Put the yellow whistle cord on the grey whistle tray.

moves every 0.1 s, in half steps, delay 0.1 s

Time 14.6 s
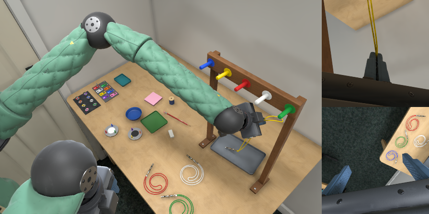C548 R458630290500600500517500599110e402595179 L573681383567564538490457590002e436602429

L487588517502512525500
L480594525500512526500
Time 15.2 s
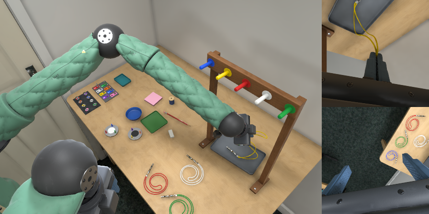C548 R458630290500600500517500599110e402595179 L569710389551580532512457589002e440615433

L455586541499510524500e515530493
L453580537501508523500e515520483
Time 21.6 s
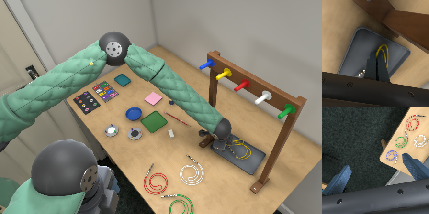C548 R458630290500600500517500599110e402595178 L549752405519595523542471586002e444618425

L480496480500500500512e504524507
L483496485e507524503
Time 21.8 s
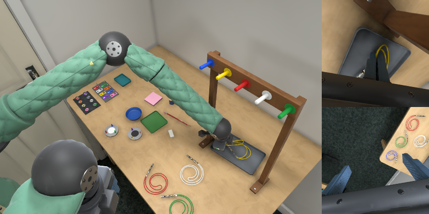C548 R458630290500600500517500599110e402595178 L548752404519596522542471586002e444618426

hold
hold
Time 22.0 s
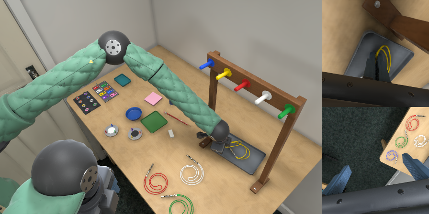C548 R458630290500600500517500599110e402595178 L547752402520595522542471586012e444618428

L499496498500500500506
L499484498e505522504
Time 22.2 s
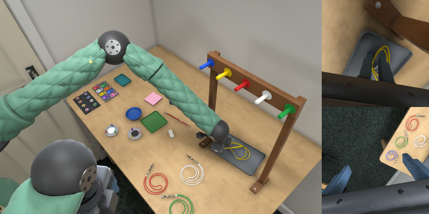C548 R458630290500600500517500599110e402595178 L546752402519596522542471586013e444618428

L496470498e501524516
L488454493e495508515
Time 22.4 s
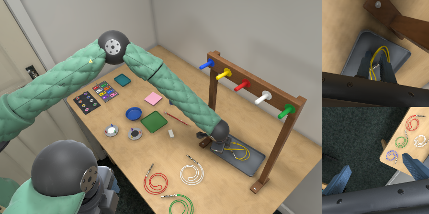C548 R458631290500600500517500599110e402595178 L546751402519596522542471586019e443618429

L481442486502500499508e493488504
L474428478e492474498
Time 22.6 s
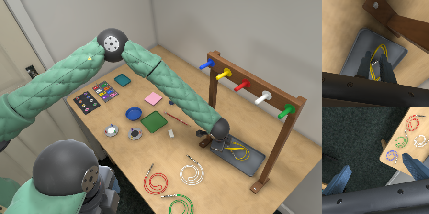C548 R459631290500600500517500599110e402595179 L546747402519596522542472586019e441617432

L471418473500500500512e487466499
L469416474e484480515
